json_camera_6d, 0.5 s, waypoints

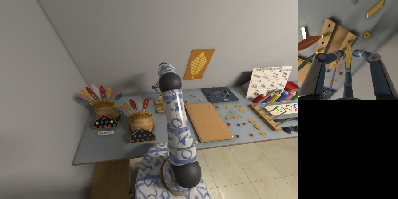R 105 -56 891, 1 66 75, -12 -74 66, 25, tips 0 -20 147, 18 11 146, -18 10 147. Base. Camera 1609, 0 -67 -74
{"arm": {"position": [0.105, -0.056, 0.891], "rotation": [-0.993, 0.092, -0.071, -0.116, -0.742, 0.660], "gripper": 0.025, "thumb": [0.000, -0.020, 0.147], "index": [0.018, 0.011, 0.146], "middle": [-0.018, 0.010, 0.147]}, "base": [0.000, 0.000, 0.000]}

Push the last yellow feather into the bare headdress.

{"arm": {"position": [0.105, -0.056, 0.891], "rotation": [-0.993, 0.092, -0.071, -0.116, -0.742, 0.660], "gripper": 0.007, "thumb": [0.000, -0.010, 0.147], "index": [0.011, 0.006, 0.147], "middle": [-0.010, 0.005, 0.147]}, "base": [0.000, 0.000, 0.000]}
